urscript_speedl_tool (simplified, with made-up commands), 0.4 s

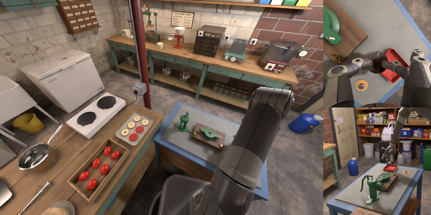R 623 838 455, 1 96 26, 97 -8 24, 19, tips 0 -22 157, 30 103 173, 0 20 159, -30 95 177. Base. Camera 1771, 0 74 68, 100 0 0

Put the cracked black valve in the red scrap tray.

speedl(in_tool([-0.122, 0.149, 0.091, -0.07, 0.00, 0.03]), a=5)
rq_move(247)
set_thumb([0.000, 0.000, 0.000])
set_index([0.000, 0.000, 0.000])
set_middle([0.000, 0.000, 0.000])
set_ring([0.000, 0.000, 0.000])
set_base([0.000, 0.000, 0.000])
